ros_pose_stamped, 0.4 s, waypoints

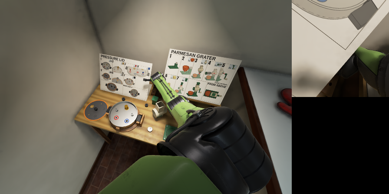R 566 -494 47, 0 0 -100, 63 -77 0, 7, tips 15 34 124, 24 55 125, 6 57 125, -10 41 59. Base. Head -37 54. Camera 108 -44 772, 46 -35 -81, -61 -80 0
pose: {position: {x: 0.5660, y: -0.4936, z: 0.0471}, orientation: {x: 0.941, y: 0.337, z: 0.000, w: 0.001}}
gripper: {position: 0.0071}
thumb: {thumb_x: 0.0148, thumb_y: 0.0339, thumb_z: 0.1241}
index: {index_x: 0.0236, index_y: 0.0548, index_z: 0.1252}
middle: {middle_x: 0.0060, middle_y: 0.0573, middle_z: 0.1253}
ring: {ring_x: -0.0098, ring_y: 0.0415, ring_z: 0.0587}
base: {forward: 0.0000, left: 0.0000, turn_left: 0.000}
head: {pan: -0.650, tilt: 0.950}

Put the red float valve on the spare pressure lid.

pose: {position: {x: 0.5640, y: -0.4908, z: 0.0810}, orientation: {x: 0.945, y: 0.326, z: -0.004, w: 0.008}}
gripper: {position: 0.0000}
thumb: {thumb_x: 0.0152, thumb_y: 0.0397, thumb_z: 0.1228}
index: {index_x: 0.0227, index_y: 0.0511, index_z: 0.1238}
middle: {middle_x: 0.0059, middle_y: 0.0550, middle_z: 0.1236}
ring: {ring_x: -0.0098, ring_y: 0.0415, ring_z: 0.0583}
